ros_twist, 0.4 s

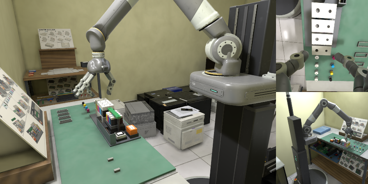R 538 -299 134, 3 -1 -100, 99 14 3, 62, tips 0 -44 176, 30 121 161, 0 41 178, -30 124 158. Camera 650 628 394, -31 -91 -28, -94 33 -3

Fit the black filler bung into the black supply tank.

twist: {linear: {x: 0.000, y: 0.000, z: 0.000}, angular: {x: 0.00, y: 0.00, z: 0.00}}
gripper: {position: 0.129}
thumb: {thumb_x: 0.000, thumb_y: -0.098, thumb_z: 0.008}
index: {index_x: 0.000, index_y: 0.004, index_z: -0.004}
middle: {middle_x: 0.000, middle_y: 0.095, middle_z: 0.009}
ring: {ring_x: 0.000, ring_y: 0.000, ring_z: 0.000}
